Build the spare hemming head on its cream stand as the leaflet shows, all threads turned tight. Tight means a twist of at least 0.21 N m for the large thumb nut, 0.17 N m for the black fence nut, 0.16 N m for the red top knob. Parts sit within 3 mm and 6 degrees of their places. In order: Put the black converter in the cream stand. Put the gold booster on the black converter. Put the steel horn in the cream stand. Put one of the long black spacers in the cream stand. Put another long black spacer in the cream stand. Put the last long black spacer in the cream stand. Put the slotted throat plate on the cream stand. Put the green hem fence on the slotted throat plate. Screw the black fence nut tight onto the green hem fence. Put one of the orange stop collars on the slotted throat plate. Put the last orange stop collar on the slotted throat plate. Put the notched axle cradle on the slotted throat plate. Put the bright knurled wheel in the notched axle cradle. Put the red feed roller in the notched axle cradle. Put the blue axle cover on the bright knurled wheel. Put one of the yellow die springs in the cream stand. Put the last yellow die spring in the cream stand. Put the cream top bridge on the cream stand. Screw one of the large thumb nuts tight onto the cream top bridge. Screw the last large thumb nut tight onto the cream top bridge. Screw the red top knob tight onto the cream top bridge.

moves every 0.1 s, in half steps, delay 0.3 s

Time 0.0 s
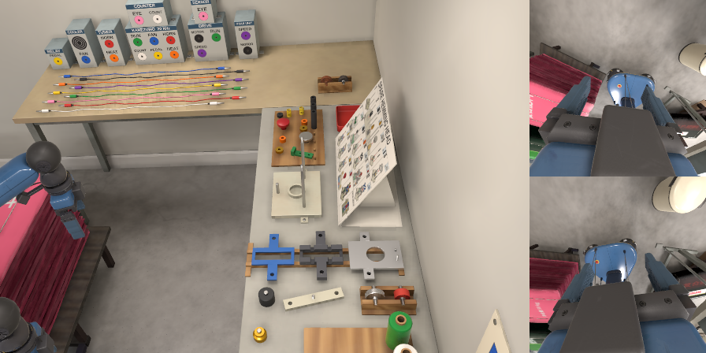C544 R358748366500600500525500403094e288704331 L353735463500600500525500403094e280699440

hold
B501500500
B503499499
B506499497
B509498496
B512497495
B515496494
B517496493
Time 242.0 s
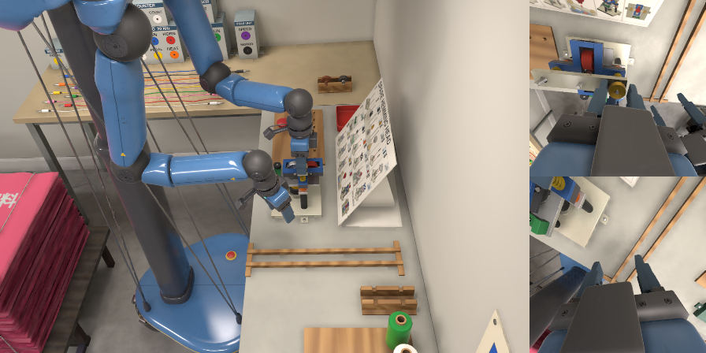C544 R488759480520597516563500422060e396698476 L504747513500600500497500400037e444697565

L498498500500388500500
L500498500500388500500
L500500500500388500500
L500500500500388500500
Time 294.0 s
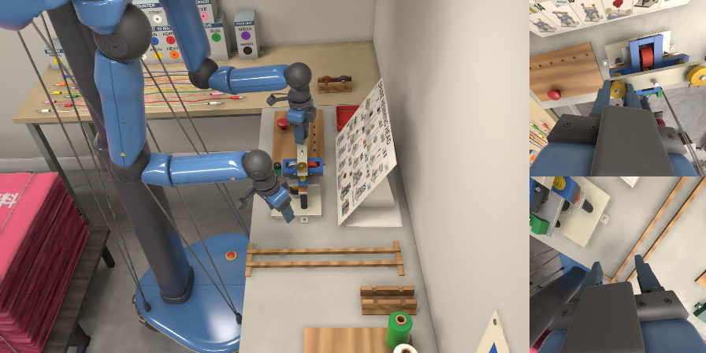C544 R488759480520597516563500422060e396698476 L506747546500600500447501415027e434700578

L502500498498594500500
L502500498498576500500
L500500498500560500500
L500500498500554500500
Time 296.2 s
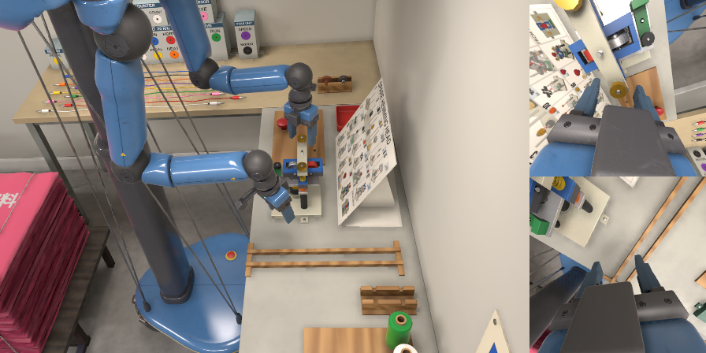C544 R488759480520597516563500422060e396698476 L506748545500600500421500561062e434700578

L500458502500488500500
L500456506500472500500
L497464514500456500500
L495482524500442500500
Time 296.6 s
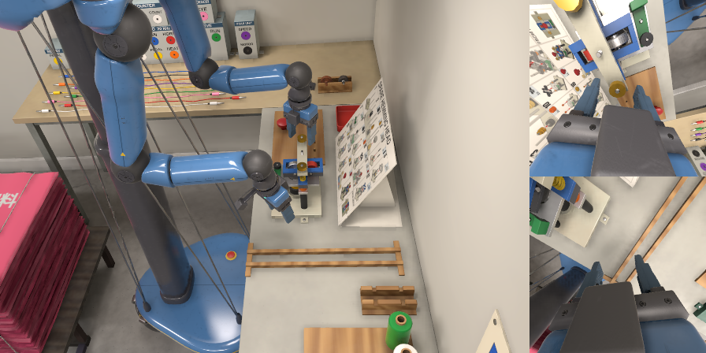C544 R488759480520597516563500422060e396698476 L506746546500600500420500560062e434700578

L493500534500434500500
L492512538500432500500
L490518540500432500500
L490522542500430500500
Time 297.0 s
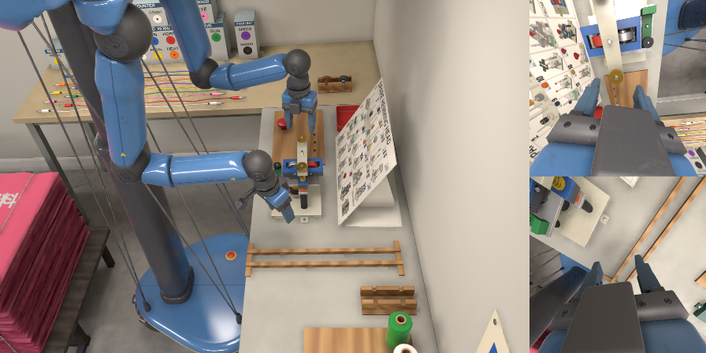C544 R488759480520597516563500422060e396698476 L505738549500600500406500533062e434700578

L492524542500430500500
L492522540500432500500
L490522540500432500500
L492522542500430500500
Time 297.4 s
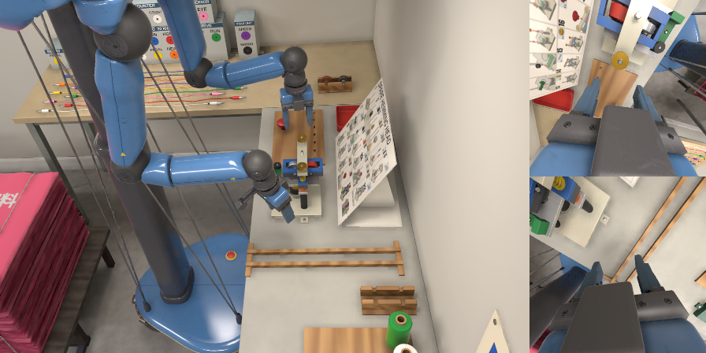C544 R488759480520597516563500422060e396698476 L503742558500600500402500481062e429701581

L492524542502430500500
L492524540502430500500
L490524540500432500500
L490522542500432500500
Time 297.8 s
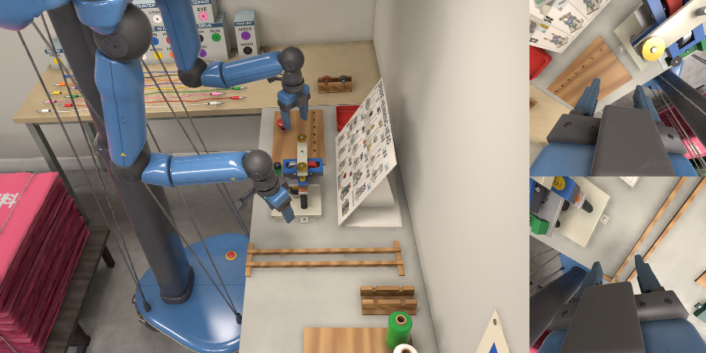C544 R488759480520597516563500422060e396698476 L502747567500600499425500434062e424701582

L492522542500430500500
L490522540500430500500
L490524540502432500500
L492524542502432500500
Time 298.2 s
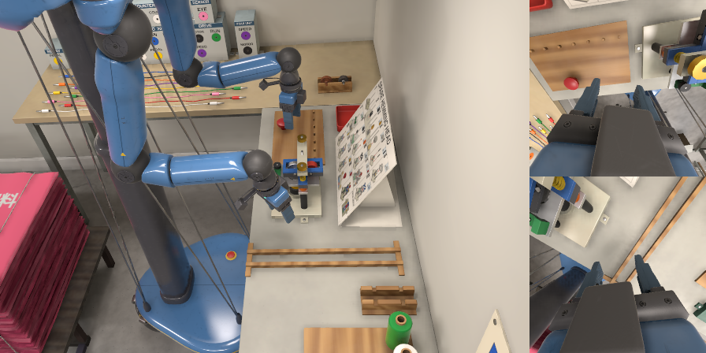C544 R488759480520597516563500422060e396698476 L500752576500600500469500405062e420701582

L492522542500430500500
L492522540500430500500
L492524540500432500500
L490522540502432500500
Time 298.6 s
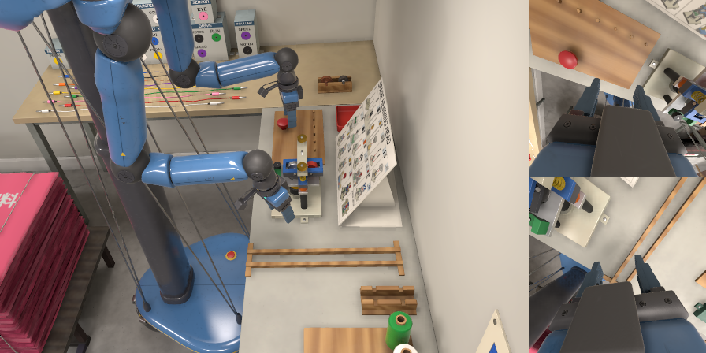C544 R488759480520597516563500422060e396698476 L498758585500600500521500402062e418700582

L490522542502432500500
L492522542500432500500
L492522540500430500500
L492522540502430500500
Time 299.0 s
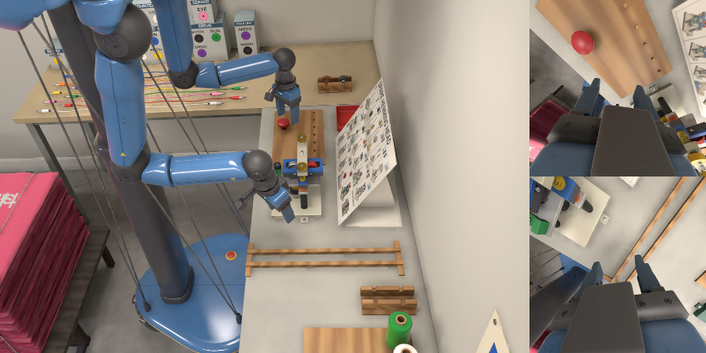C544 R488759480520597516563500422060e396698476 L496763594500600500568500427062e417700581

L492524542502432500500
L492522542500432500500
L492522540500430500500
L492522540502432500500
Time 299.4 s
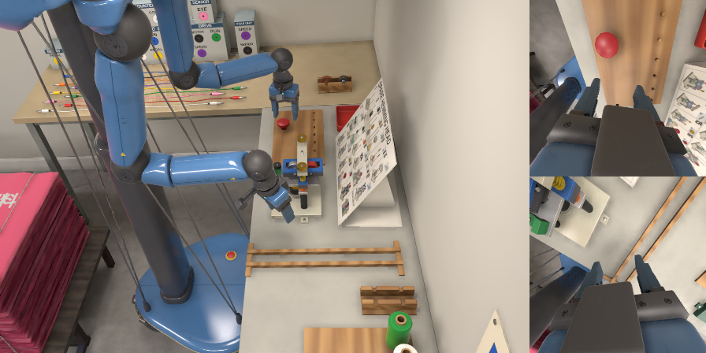C544 R488759480520597516563500422060e396698476 L494768604500600500596500471062e418700580

L492520540502436500500
L493516532500448500500
L495512522500462500500
L496506510500480500500
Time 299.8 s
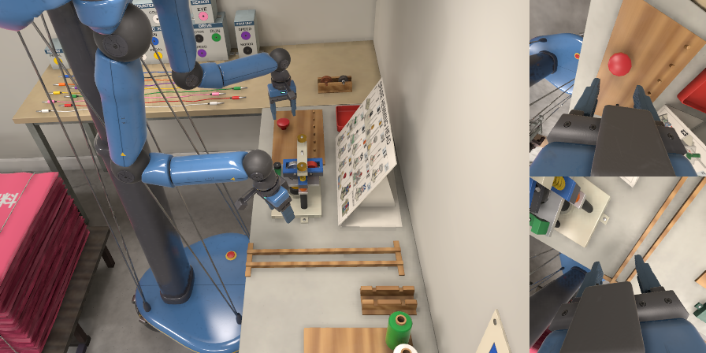C544 R488759480520597516563500422060e396698476 L492773613500600500597500523062e421701580

hold
hold
L502514500502502500500
L502530500502504500500
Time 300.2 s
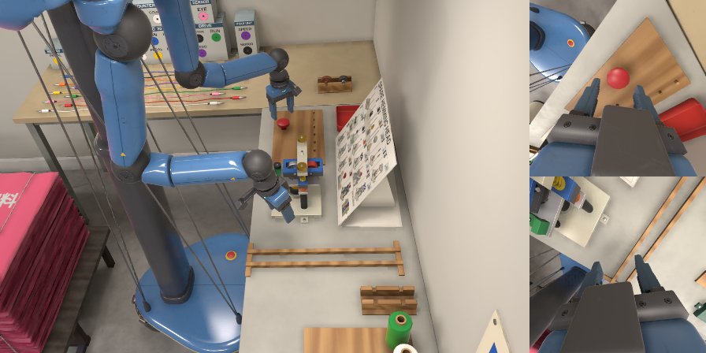C544 R488759480520597516563500422060e396698476 L491776618500600499586500551062e422701581

L500536500500504500500
L500538500
L500532500
L500524500
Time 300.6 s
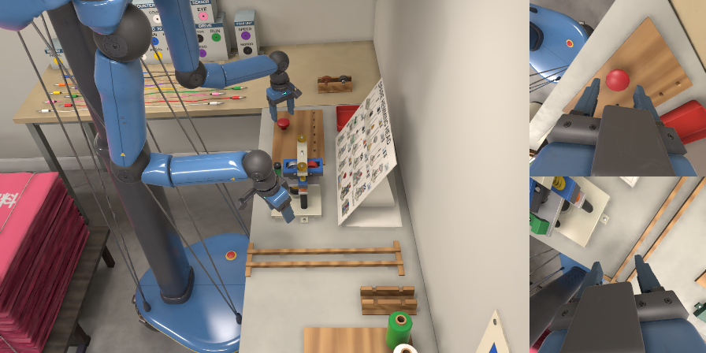C544 R488759480520597516563500422060e396698476 L491779618500600500587500550062e423701581

L500512500
hold
hold
L498500500500500500474
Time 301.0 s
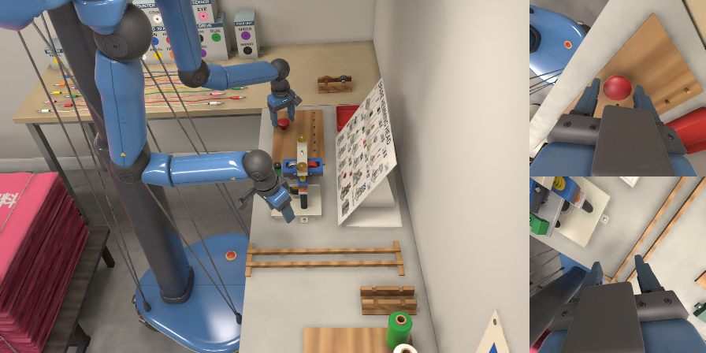C544 R488759480520597516563500422060e396698476 L491786618500600500587500549062e425701582

hold
hold
hold
hold
hold
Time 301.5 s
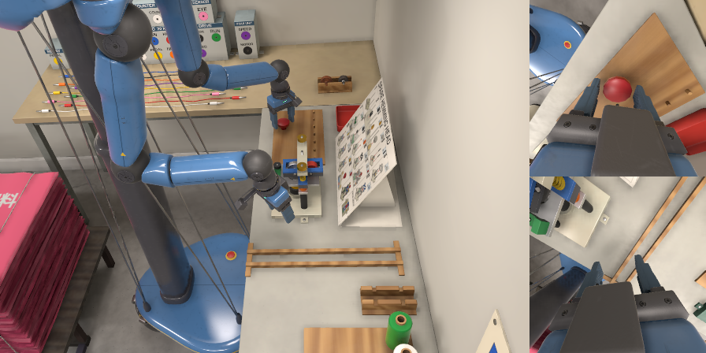C544 R488759480520597516563500422060e396698476 L491787618500600500587500549062e425701582

L500496500
L502482494
L503468486500500498500
L505456474500500494500
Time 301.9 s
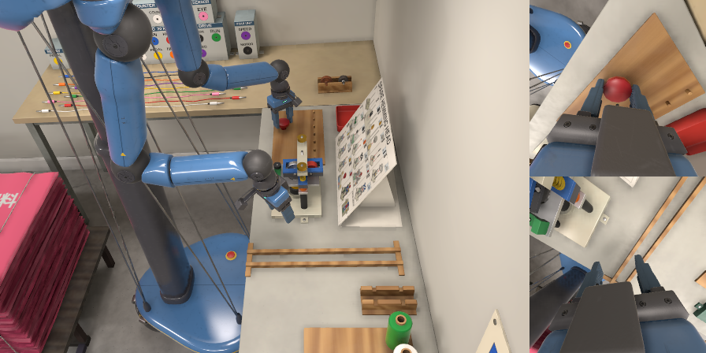C544 R488759480520597516563500422060e396698476 L491787618500600500587500549049e425701582

L506448460500500492500
L510434446498498492500
L511424437498498490500
L511420433498498490500
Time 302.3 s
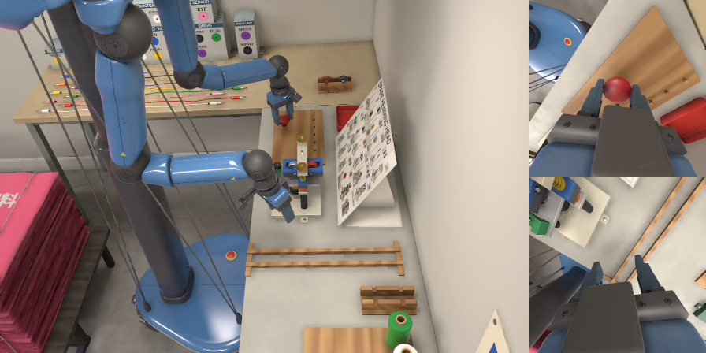C544 R488759480520597516563500422060e396698476 L492779614503600500587498549049e421701580

L511420431498498490500
L513420431497498488500
L513422431497498488500
L513424429498498490500
